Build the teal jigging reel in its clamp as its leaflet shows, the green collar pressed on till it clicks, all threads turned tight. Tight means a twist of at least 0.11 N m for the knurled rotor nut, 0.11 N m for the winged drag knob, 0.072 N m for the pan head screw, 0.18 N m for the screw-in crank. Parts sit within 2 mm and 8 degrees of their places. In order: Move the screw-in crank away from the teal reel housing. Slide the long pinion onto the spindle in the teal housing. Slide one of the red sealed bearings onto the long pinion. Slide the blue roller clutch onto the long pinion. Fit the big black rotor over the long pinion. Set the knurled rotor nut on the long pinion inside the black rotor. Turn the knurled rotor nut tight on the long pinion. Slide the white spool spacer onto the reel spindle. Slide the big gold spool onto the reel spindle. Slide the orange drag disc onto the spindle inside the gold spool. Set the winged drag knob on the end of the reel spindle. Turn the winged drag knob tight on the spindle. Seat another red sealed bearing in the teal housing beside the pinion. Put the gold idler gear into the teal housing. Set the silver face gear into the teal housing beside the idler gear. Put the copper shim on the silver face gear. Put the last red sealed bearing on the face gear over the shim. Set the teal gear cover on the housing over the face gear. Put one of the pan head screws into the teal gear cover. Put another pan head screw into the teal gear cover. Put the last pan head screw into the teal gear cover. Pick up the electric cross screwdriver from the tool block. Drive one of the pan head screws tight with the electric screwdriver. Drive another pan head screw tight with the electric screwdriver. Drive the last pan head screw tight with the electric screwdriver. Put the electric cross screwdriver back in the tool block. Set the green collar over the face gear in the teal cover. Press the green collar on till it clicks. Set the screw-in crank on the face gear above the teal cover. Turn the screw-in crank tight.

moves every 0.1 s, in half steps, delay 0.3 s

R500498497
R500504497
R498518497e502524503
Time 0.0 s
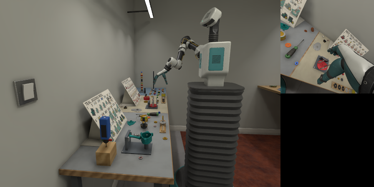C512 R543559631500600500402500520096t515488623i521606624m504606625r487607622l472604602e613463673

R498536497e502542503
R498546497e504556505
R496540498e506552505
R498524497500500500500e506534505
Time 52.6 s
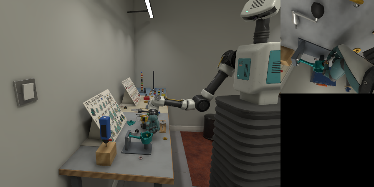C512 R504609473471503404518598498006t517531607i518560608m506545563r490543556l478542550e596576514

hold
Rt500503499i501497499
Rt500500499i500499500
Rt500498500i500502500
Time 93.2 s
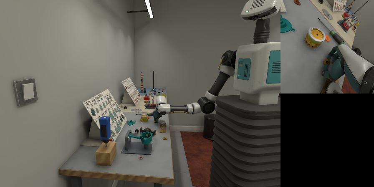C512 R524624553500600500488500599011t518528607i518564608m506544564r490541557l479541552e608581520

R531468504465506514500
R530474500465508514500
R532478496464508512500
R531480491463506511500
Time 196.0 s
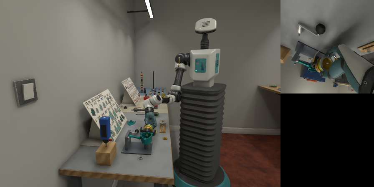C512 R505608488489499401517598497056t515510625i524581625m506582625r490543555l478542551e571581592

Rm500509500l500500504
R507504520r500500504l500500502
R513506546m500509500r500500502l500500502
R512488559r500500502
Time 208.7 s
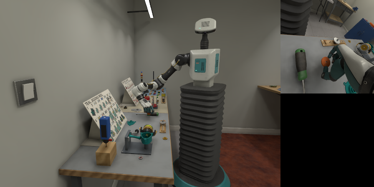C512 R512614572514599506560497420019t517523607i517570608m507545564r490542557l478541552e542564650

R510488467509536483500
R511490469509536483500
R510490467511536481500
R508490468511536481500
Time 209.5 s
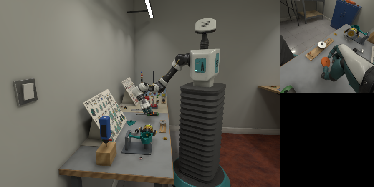C512 R517610558542590507515500401019t517523607i517570608m507545564r490542557l478541552e545570641

R505492471510534480500
R504492469510534480500
R504494469510534480500
R507494470510534480500
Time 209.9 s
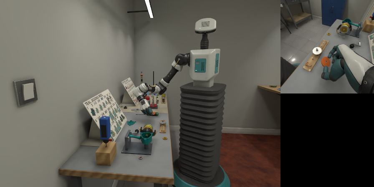C512 R518608551556583502492507401019t517523607i517570608m507545564r490542557l478541552e546572637

R505494471510534480500
R504492472510534480500
R502492470510534477500
R502494470510534477500
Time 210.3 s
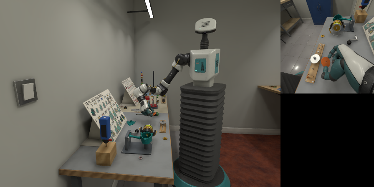C512 R519606544567574493472516405019t517523607i517570608m507545564r490542557l478541552e549575633

R501494472510534477500
R501494472510532477500
R501494472507532477500
R500496474507532477500
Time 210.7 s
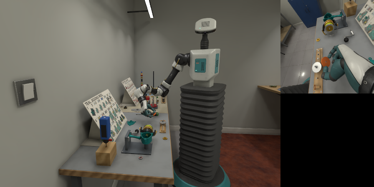C512 R520605537575563481455529416019t517523607i517570608m507545564r490542557l478541552e551577629

R500496474509534475500
R500496474509534475500
R499496473509532475500
R498496474507532477500
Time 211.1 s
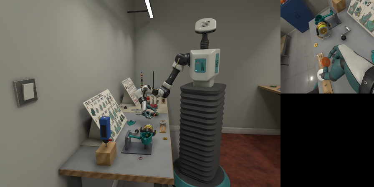C512 R519603531579552468444542429019t517523607i517570608m507545564r490542557l478541552e553578626

R498496474506532475500
R496496475506532475500
R498496474506532472500
R496498475506532472500
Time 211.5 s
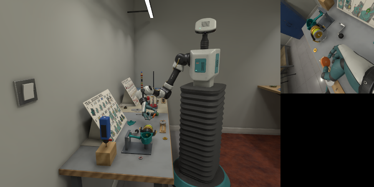C512 R519602524579540453438556445019t517523607i517570608m507545564r490542557l478541552e555580622

R497498477505530474500
R497500477506530475500
R497500477506532475500
R497500477505532474500
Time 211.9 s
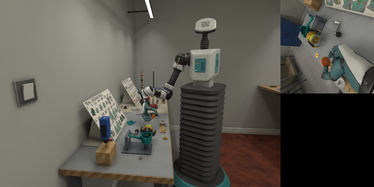C512 R517601518573528438440570460019t517523607i517570608m507545564r490542557l478541552e558581619

R496500478504530472500
R494500476504530472500
R494500476504530472500
R496500475504532472500
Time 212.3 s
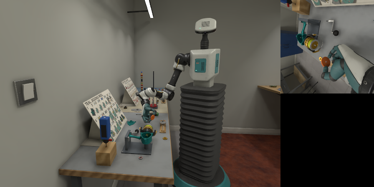C512 R516601513563517425447581475019t517523607i517570608m507545564r490542557l478541552e560582615

R497502477504532472500
R496504478504530472500
R497506480502530473500
R496506478502530473500
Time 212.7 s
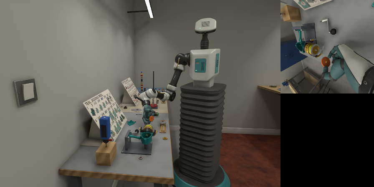C512 R514601507548508413461591487019t517523607i517570608m507545564r490542557l478541552e564583611

R497506480502530473500
R496506478502530473500
R497510480502530473500
R496510478501530472500
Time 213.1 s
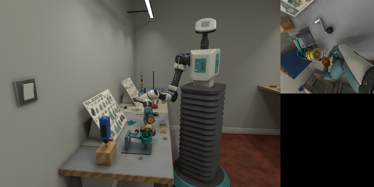C512 R511602502531502405477597495019t517523607i517570608m507545564r490542557l478541552e567583607

R497512480501530472500i501494498
R497514480501532472500
R499516478501532472500
R499518478499530473500
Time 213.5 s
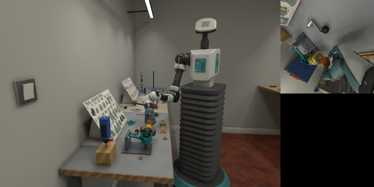C512 R509604498511499401496600499019t517523607i517570608m507545564r490542557l478541552e570583602

R500520480500528474500
R501514489501518484500
hold
R504500502500502500500
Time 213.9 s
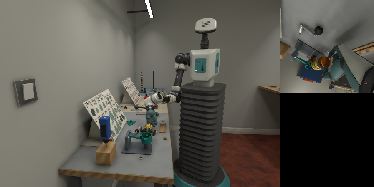C512 R507608493490499401514599498019t517523607i517570608m507545564r490542557l478541552e573583597

hold
R504500502500500500500
R504498495502498499500
R504498482507496500500
